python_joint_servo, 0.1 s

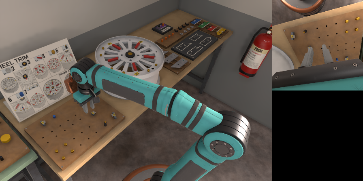R joints -17 -16 112 -1 84 11, 477 120 149, 1 -2 -100, -10 99 -2, 28. Base. Camera -105 459 919, 48 -53 -70, -69 -72 8
arm.servo_j([-0.290, -0.277, 1.949, -0.018, 1.467, 0.189])
arm.gripper.move(0.028)
base.move(0.000, 0.000, 0.000)

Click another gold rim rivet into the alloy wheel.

arm.servo_j([-0.441, -0.236, 1.971, -0.007, 1.403, 0.340])
